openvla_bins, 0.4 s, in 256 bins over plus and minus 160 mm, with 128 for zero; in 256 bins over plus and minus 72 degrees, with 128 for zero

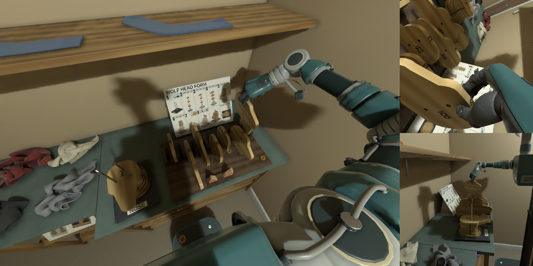R 217 -153 625, -13 20 97, -94 30 -19, 11, tips 15 34 124, 23 59 125, 6 60 125, -10 42 56, -22 42 51. Base. Head -20 53. Camera 723, 0 -59 -80

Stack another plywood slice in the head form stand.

104 140 111 138 149 112 0 128 128 128 128 128 128 128 128 128 128 128 128 128 128 128 128 128 128 128 128
